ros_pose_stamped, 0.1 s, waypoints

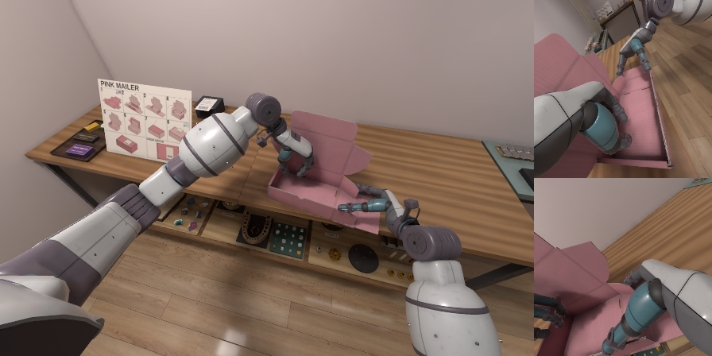R 634 -156 64, 31 83 -47, 87 -44 -21, 119, tips 26 -14 152, 30 127 154, 6 131 155. L 677 54 98, -1 5 -100, -23 97 5, 27, tips 21 -34 153, 29 -82 154, 6 -82 154. Base. Head 14 49. Camera 165 19 636, 64 16 -75, 25 -97 0
right_pose: {position: {x: 0.6340, y: -0.1565, z: 0.0643}, orientation: {x: -0.757, y: -0.400, z: -0.385, w: 0.344}}
right_gripper: {position: 0.1190}
right_thumb: {thumb_x: 0.0256, thumb_y: -0.0142, thumb_z: 0.1520}
right_index: {index_x: 0.0299, index_y: 0.1274, index_z: 0.1543}
right_middle: {middle_x: 0.0058, middle_y: 0.1306, middle_z: 0.1545}
left_pose: {position: {x: 0.6768, y: 0.0543, z: 0.0980}, orientation: {x: 0.116, y: -0.993, z: -0.023, w: 0.004}}
left_gripper: {position: 0.0275}
left_thumb: {thumb_x: 0.0212, thumb_y: -0.0339, thumb_z: 0.1531}
left_index: {index_x: 0.0293, index_y: -0.0817, index_z: 0.1543}
left_middle: {middle_x: 0.0057, middle_y: -0.0820, middle_z: 0.1545}
base: {forward: 0.0000, left: 0.0000, turn_left: 0.000}
head: {pan: 0.250, tilt: 0.851}

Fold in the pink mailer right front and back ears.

right_pose: {position: {x: 0.6510, y: -0.1781, z: 0.0624}, orientation: {x: -0.748, y: -0.485, z: -0.344, w: 0.296}}
right_gripper: {position: 0.1073}
right_thumb: {thumb_x: 0.0215, thumb_y: -0.0066, thumb_z: 0.1531}
right_index: {index_x: 0.0298, index_y: 0.1190, index_z: 0.1544}
right_middle: {middle_x: 0.0058, middle_y: 0.1207, middle_z: 0.1547}
left_pose: {position: {x: 0.6678, y: 0.0498, z: 0.0593}, orientation: {x: 0.155, y: -0.988, z: -0.025, w: 0.005}}
left_gripper: {position: 0.0278}
left_thumb: {thumb_x: 0.0219, thumb_y: -0.0332, thumb_z: 0.1523}
left_index: {index_x: 0.0293, index_y: -0.0816, index_z: 0.1543}
left_middle: {middle_x: 0.0059, middle_y: -0.0815, middle_z: 0.1550}
base: {forward: -0.0002, left: 0.0000, turn_left: 0.000}
head: {pan: 0.242, tilt: 0.847}
